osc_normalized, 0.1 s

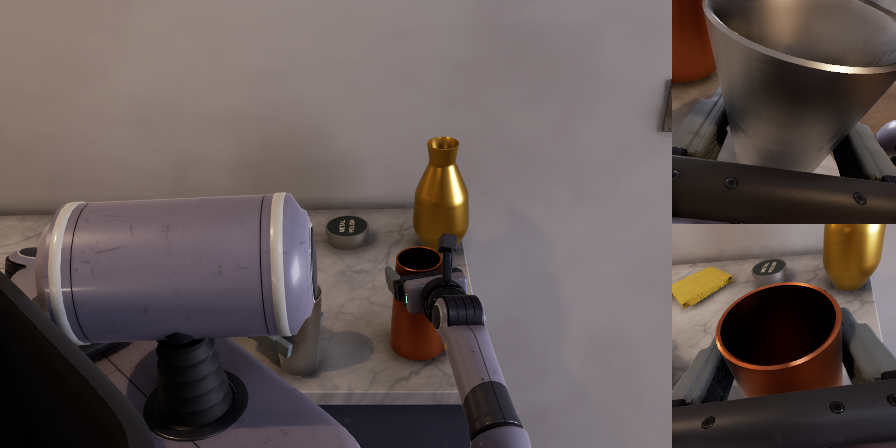R 597 197 147, 49 83 -26, 86 -51 1, 82. L 411 289 72, 24 -94 -26, -97 -25 -1, 82. Camera -190 -508 857, 57 65 -50, 74 -67 -4

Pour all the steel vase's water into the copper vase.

[0.000, 0.000, 0.000, 0.000, 0.000, 0.000, -0.55, 0.000, 0.000, 0.011, 0.000, 0.000, 0.000, -0.53]
